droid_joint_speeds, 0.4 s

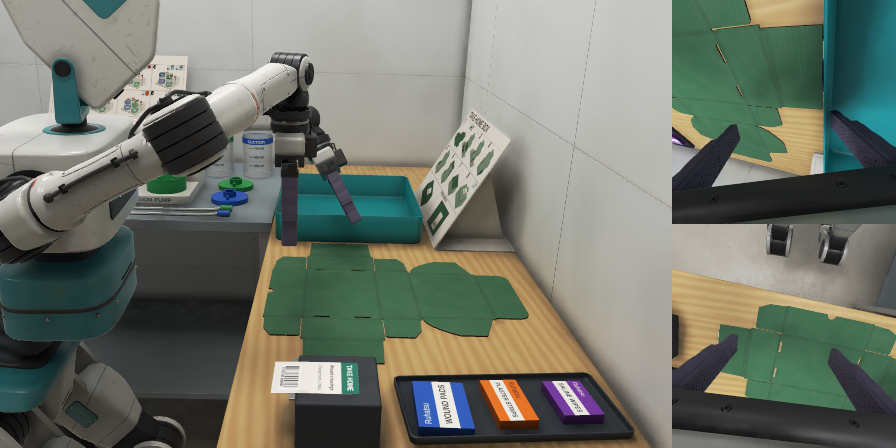R joints 120 20 -94 88 -62 97 -112, 436 -63 180, 0 0 -100, 0 100 0, 128. L joints 94 63 -87 96 98 -60 30, 585 264 78, 45 -39 -80, 11 92 -38, 128. Torso joints 238. Camera 431 -1148 564, 7 94 -33, 100 -7 3

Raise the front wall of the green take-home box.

[0.00, 0.00, 0.00, 0.01, 0.00, -0.01, 0.00, 0.00, -0.57, 0.13, 0.43, 0.29, -0.30, 1.00, -0.03, 0.00, 0.004]
